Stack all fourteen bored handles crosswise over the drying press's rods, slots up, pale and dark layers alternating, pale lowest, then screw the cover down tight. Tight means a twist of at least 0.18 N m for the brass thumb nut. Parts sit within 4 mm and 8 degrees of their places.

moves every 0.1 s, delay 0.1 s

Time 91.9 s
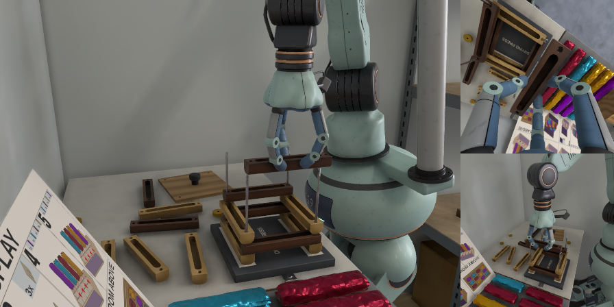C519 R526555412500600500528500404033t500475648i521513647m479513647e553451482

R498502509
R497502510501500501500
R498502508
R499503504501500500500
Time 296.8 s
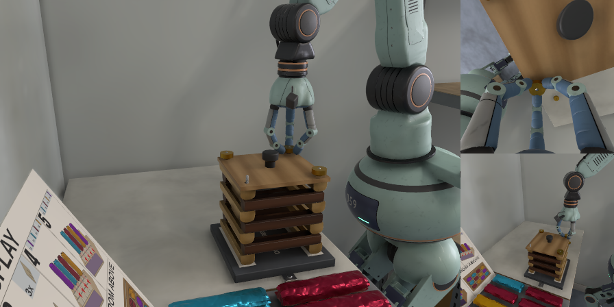C519 R530563455499600500426500567020t500482645i516509645m484509646e586447495

R500499501500556500500
R500499501500556500500
R500499501500555500500
R500499500500555500500
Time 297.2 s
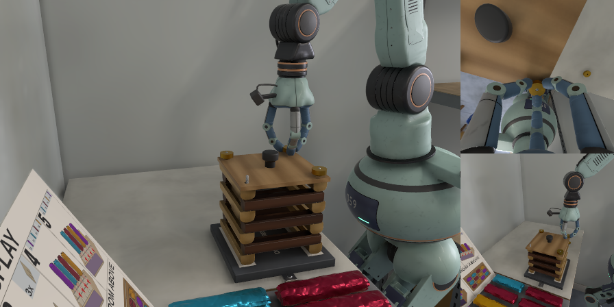C519 R530563455499600500501500600020t500482645i515509645m484509646e586447495

R500499500500552500500
R500499500500533500500
R501499500500512500500
Rt500515493i479493489m520486487
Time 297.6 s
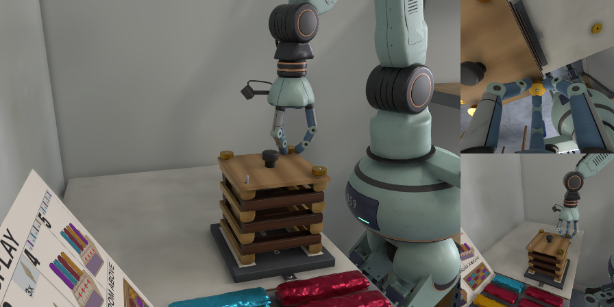C519 R530563455500600499562501578020t500482645i515509645m484509646e586447495

Rt500513494i480494490m519487488
Rt500511495i484494492m516490491
Rt500504498i494498497m506497497
Rt500499500i501500500m500501500
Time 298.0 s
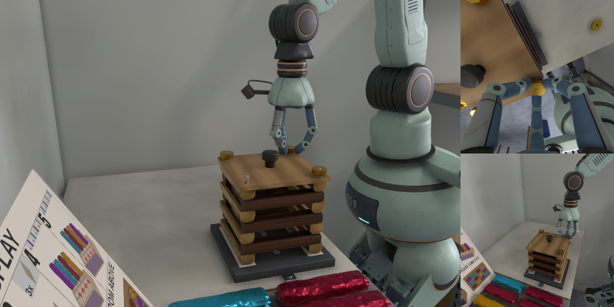C519 R530563456500600499565501576022t500481646i516510646m483509646e586447495

Rt500497500i503501500m498502500
hold
hold
R500500500500496500500
R500500500500477500500
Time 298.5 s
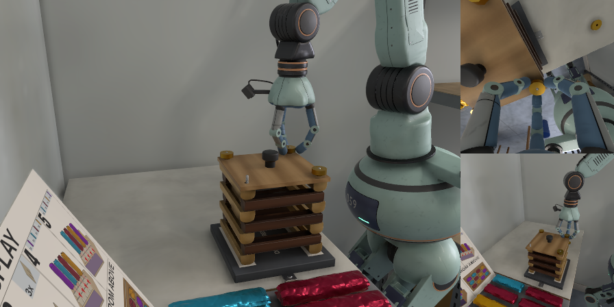C519 R530563455500600499565501576027t500478646i518511646m481510646e587447495

R500500500500457500500
R500500500500447500500
R500500500500445500500m499501500
R500500500499444500500t500499500i501501500
